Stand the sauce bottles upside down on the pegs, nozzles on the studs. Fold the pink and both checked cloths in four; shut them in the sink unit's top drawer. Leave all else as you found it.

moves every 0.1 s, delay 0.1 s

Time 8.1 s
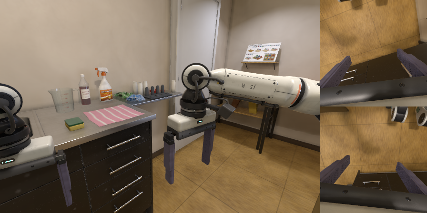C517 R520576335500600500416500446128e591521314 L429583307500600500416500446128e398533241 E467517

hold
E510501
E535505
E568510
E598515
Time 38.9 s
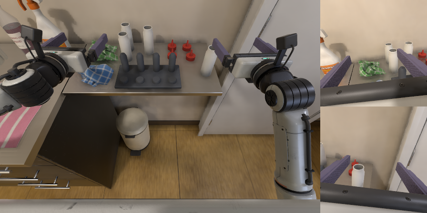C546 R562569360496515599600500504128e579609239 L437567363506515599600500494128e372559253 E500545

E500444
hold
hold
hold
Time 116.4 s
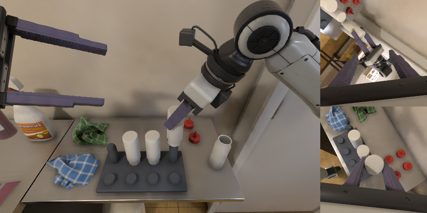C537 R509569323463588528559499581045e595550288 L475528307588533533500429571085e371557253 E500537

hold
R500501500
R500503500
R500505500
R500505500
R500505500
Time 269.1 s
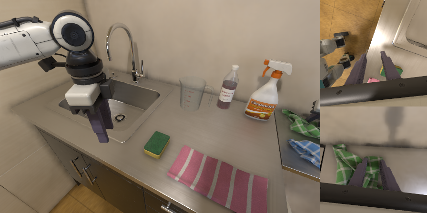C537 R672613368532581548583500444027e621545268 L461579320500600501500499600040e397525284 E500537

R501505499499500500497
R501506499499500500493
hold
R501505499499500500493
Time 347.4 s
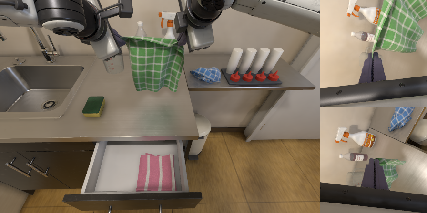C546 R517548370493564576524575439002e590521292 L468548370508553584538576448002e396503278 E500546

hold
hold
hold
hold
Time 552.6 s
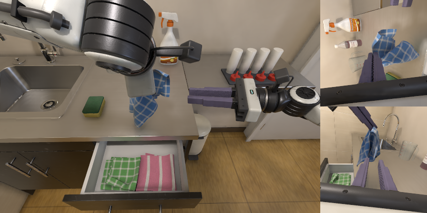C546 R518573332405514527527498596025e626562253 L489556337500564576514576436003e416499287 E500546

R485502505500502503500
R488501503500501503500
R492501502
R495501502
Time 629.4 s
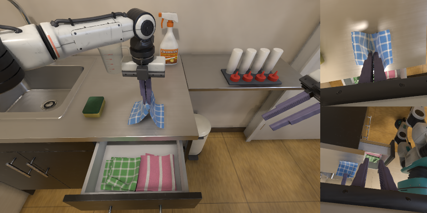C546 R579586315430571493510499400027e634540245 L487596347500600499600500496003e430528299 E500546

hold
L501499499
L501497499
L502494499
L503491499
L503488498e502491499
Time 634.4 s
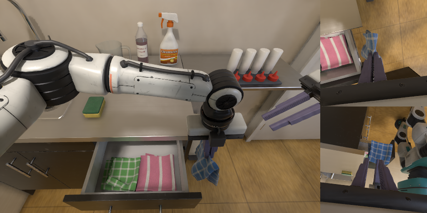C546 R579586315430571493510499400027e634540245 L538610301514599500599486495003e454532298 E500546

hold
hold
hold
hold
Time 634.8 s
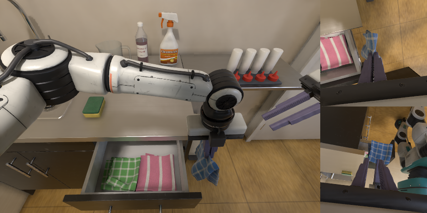C546 R579586315430571493510499400027e634540245 L538610301514599500599486495003e454532298 E500546

hold
hold
L498500500
L497501500
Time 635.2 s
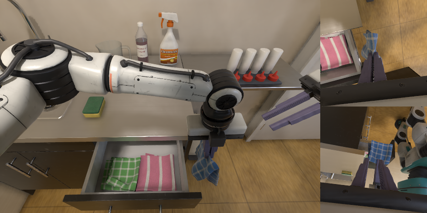C546 R579586315430571493510499400027e634540245 L537610301514599500599486495003e454532298 E500546

L494501500500499501500
L492502500
L489503501
L486503500499499500500
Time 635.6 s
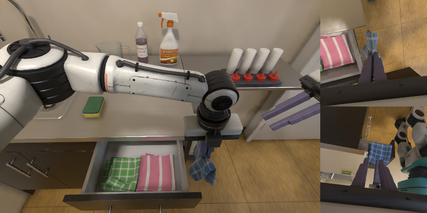C546 R579586315430571493510499400027e634540245 L534611301513599501599487496003e451532299 E500546

L485503500499499501500
L485504500
L486504500500499501500
L486504500
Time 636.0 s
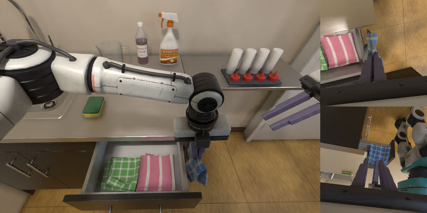C546 R579586315430571493510499400027e634540245 L527612301512599500599488497003e445532299 E500546

L485503500499499501500
L485503500499499501500
L485504499500499501500e489496500
L486505499500499501500
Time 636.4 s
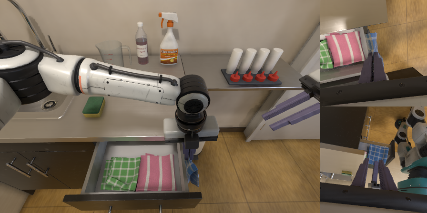C546 R579586315430571493510499400027e634540245 L521614301511599500599489499003e440532300 E500546

L487506500500499501500
L487507500499499501500
L488509500
L489510501500500502500
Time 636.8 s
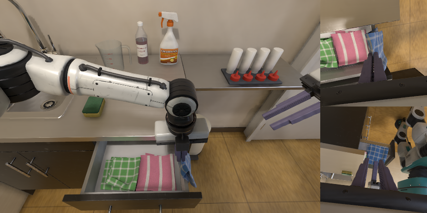C546 R579585315430571493510499400027e634540245 L515617301510600499600490500003e435532300 E500546

L489511500
L489511500
L489511500500500501500
L490511500
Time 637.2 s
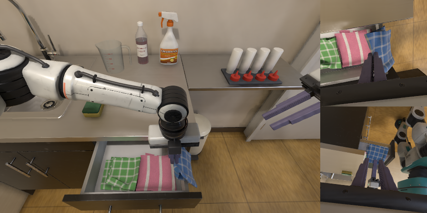C546 R579585315430571493510499400027e634540245 L510622301508600499600492500003e433535299 E500546

L490511500500500501500
L490511500500500502500
L490511500
L490511500500500501500
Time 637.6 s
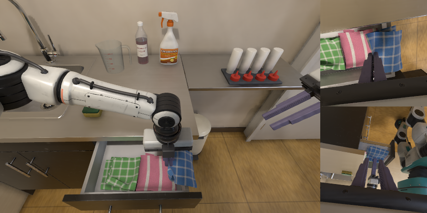C546 R579586315430571493510499400027e634540245 L505627301506600499600495500003e430537299 E500546

L490510500500500501500
L490509501500500502500
L490509501
L491510501500500502500
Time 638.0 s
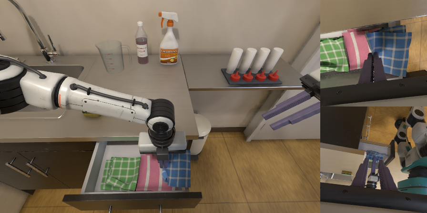C546 R579586315430571493510499400027e634540245 L501631302504600499600496500003e428539299 E500546

L491510501
L491509502
L491508501501500501500e499499500
Re500497501 L492508501501500502500
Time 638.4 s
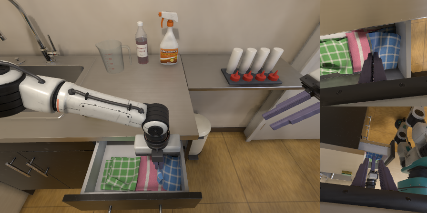C546 R579585315430571493510499400027e634540245 L498634302502600500600498500003e427539299 E500546

L492508501
L492508501
L491508501
L492505501500500501500
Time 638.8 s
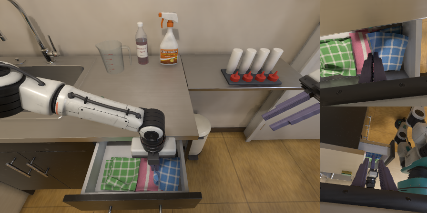C546 R579586315430571492510499401027e634539245 L493639303500600500600500500003e425540298 E500546

L492505501
L492505501
L493505501
L493505500
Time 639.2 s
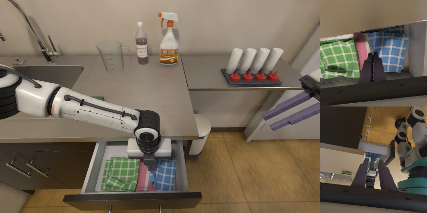C546 R579586315430571493510499400027e634539245 L491641303500600500600500500003e423541298 E500546

L494505500
L495504501
L497502501
L498501500
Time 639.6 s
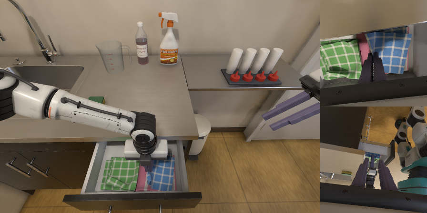C546 R579586315430571493510499400027e634539245 L488643303499600500600501500003e421542297 E500546

L499500500
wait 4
L500500500500500500510
L500500500500500499506
L499500500500500499511
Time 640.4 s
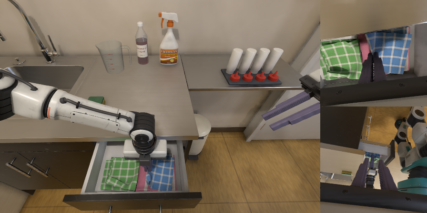C546 R579586315430571493510499400027e634539245 L488643303500600500600500500003e421542297 E500546

hold
L498499500500500500517
hold
L498499501500500500504
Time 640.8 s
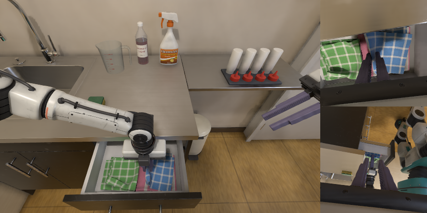C546 R579586315430571493510499400027e634539245 L487643303500600500600500500020e420542297 E500546

L498498500
L499496500500500500503
L499494500
L499491500
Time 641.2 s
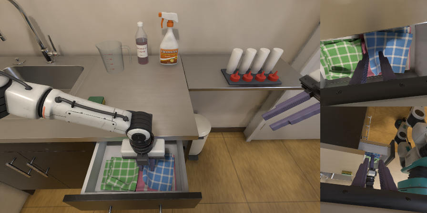C546 R579586315430571493510499400027e634539245 L487641303500600500600500500028e419541297 E500546

L500488499
L500485499
L499484500
L500484500
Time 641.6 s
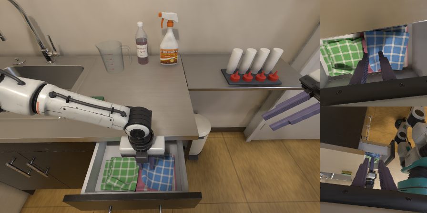C546 R579586315430571493510499400027e634539245 L486636303500600500600500500028e417537297 E500546

L500483500
L499483498
L500483497
L499483496
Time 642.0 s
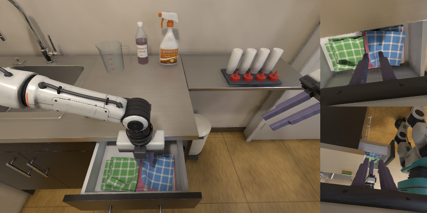C546 R579586315430571493510499400027e634539245 L486628303501600500600499500028e416533296 E500546

L498483495
L498483493
L498483491
L498482491
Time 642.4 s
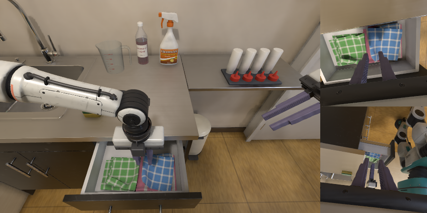C546 R579586315430571493510499400027e634539245 L486620300501600500600499500028e414529295 E500546

L498482491
L497484492
L498486493
L499489494
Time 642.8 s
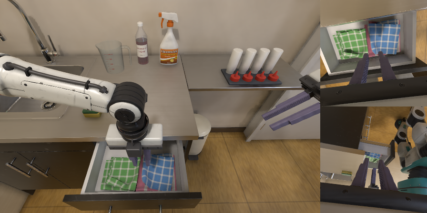C546 R579586315430571493510499400027e634539245 L485612296501600500600499500028e412525294 E500546

L499493496e501493499
L499496498
hold
hold
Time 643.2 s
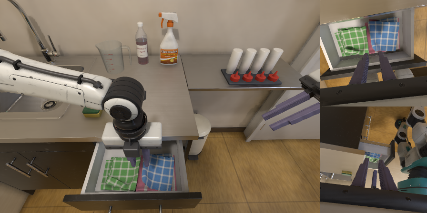C546 R579586315430571493510499400027e634539245 L484610295501600500600499500028e411523294 E500546

hold
L500501497
L499501494500499500497
L498502489
L498503484
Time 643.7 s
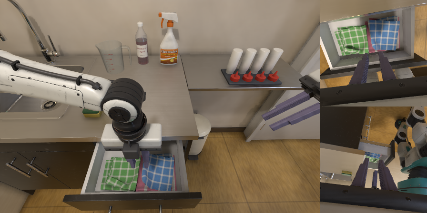C546 R579586315430571493510499400027e634539245 L484610293501600500600499501028e411524294 E500546

L498503480
L497503478
L497504477
L497504478
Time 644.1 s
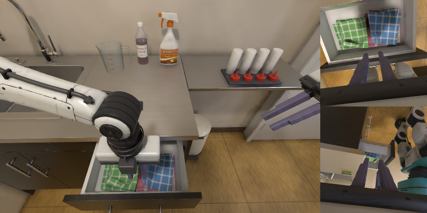C546 R579586315430571493510499400027e634539245 L483612283501600500600499501025e411524294 E500546

L497504477499501501495e503499502
L497504477499500501493e506499502
L498504478e506501502
L498505479
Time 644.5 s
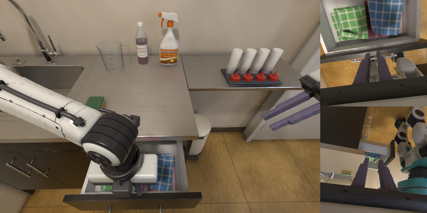C546 R579586315430571493510499400027e634540245 L481613274500600500600500501018e413524294 E500546

L498507483
L498509487
L499513492
L499515497
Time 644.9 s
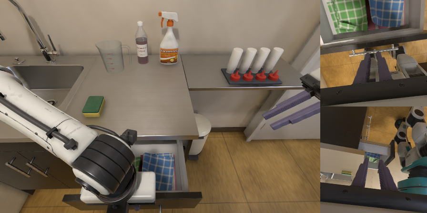C546 R579585315430571493510499400027e634539245 L481616267500600500600500501018e415527296 E500546

L499517500
L500517501
L501517501
L500516501
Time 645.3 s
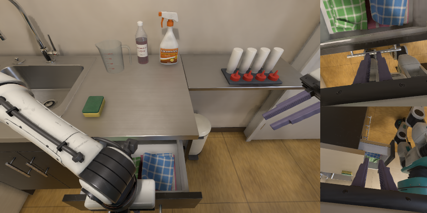C546 R579585315430571493510499400027e634539245 L481625267500600499600500501018e416532296 E500546

L500514502
L500511503501500500500
L500506504
L500503505502500500500
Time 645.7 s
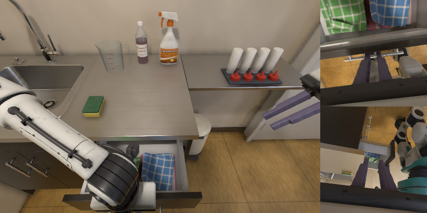C546 R579585315430571493510499400027e634539245 L481629268499600500600501501018e417535296 E500546

L500501506
L500501506502500500500
L500501507503500500500
L500501509503500500500
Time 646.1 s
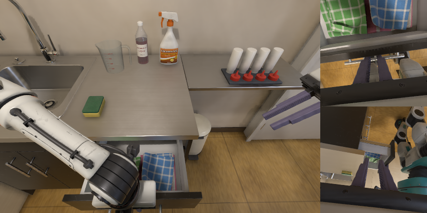C546 R579585315430571493510499400027e634539245 L481630270500600503600500501018e417535297 E500546

L500501512504500500500
L500502515506500500500
L500502516507501500500
L500502517508501500500
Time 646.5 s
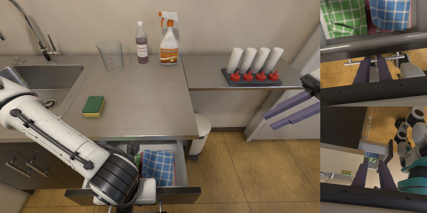C546 R579585315430571493510499400027e634539245 L481631275499600509600500501018e418535297 E500546

L500502518508500500500
L500502518508500500500
L500503518508500500500
L500503517507500500500
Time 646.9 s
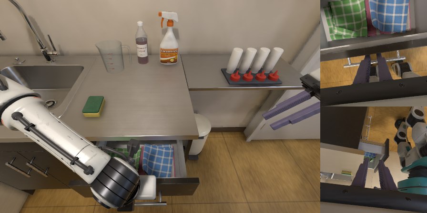C546 R579585315430571493510499400027e634539245 L481631282499598521600501500018e419535297 E500546

L500503516507500500500
L500502517508500500500
L500502517507500500500
L500502517507500500500
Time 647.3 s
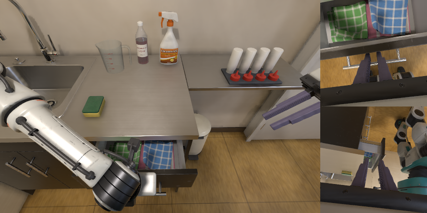C546 R579585315430571493510499400027e634539245 L481632289499595532600501501018e420536298 E500546

L499502517507500500500
L500502516507500500500
L500502515507500500500
L500502514507500500500
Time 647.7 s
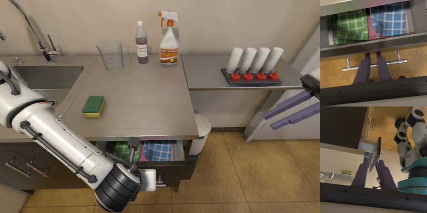C546 R579585315430571493510499400027e634539245 L480633296499591542600501501018e422537298 E500546

L500502513506500500500
L500502513506500500500
L499502513506500500500
L499503512506500500500
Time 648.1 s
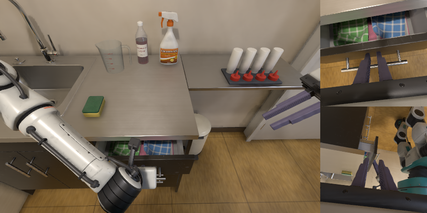C546 R579585315430571493510499400027e634539245 L480633301499586551600500501018e423539298 E500546

L500503511505500500500
L500502512505501500500
L500502513506501500500
L500502513506500500500
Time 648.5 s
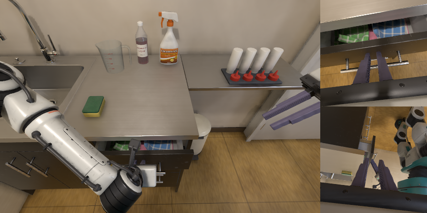C546 R579585315430571493510499400027e634539245 L480634306499581558600500500018e425540298 E500546

L500502511505500500500
L500502511505500500500e500508499
L500502512505500500500e497511498
L500502511505500500500e496511498
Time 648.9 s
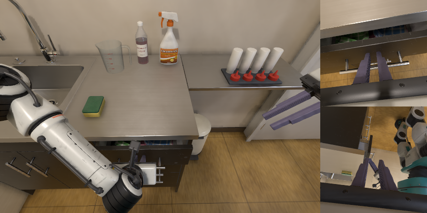C546 R579586315430571493510500400027e634539245 L480635311499576565600501501018e425544298 E500546

L500502510505500500500e496511498
L500502509504500500500e496512497
L500501508503500500500e494510497
L500501508503500499500e495509497
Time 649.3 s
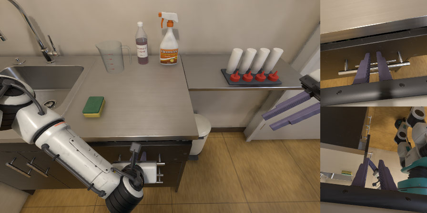C546 R579586315430571493510499400027e634539245 L480636315499572570600501501018e423549297 E500546

L500501508503500499500
L500501507503500500500
L500501507503500500500
L500501508503500500500
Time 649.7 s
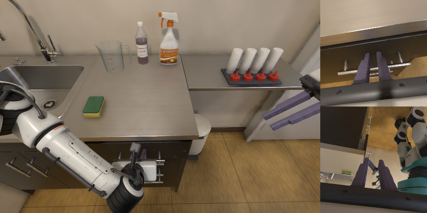C546 R579586315430571493510499400027e634539245 L480636318499568573600500501018e423551296 E500546

L500501507503500500500e499504499
L500502506502500500500e496508497
L500501504501500500500e494507497
L500501503501501500500e495507497
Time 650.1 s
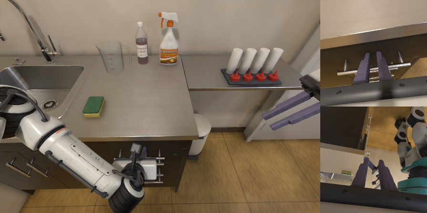C546 R579586315430571493510500400027e634539245 L480636320499565576600500501018e422554296 E500546

L500501503e496504498
L500501502500500500500
hold
hold
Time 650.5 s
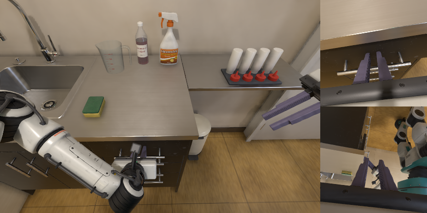C546 R579586315430571493510499400027e634539245 L480636321499565576600501501018e421555295 E500546

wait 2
L500500502
L500500503
L500500505
L500500505
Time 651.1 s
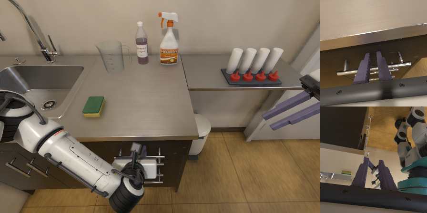C546 R579586315430571493510499400027e634539245 L480636322499565576600501501018e421554295 E500546

L500500505
L500500504
L500500504
L501500504
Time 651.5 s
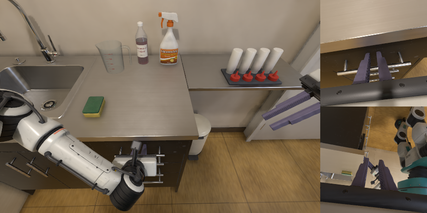C546 R579586315430571493510499400027e634539245 L480636323499565576600501501018e421554295 E500546

L501500505
L501500505
R500500500 L501500505
L501500504
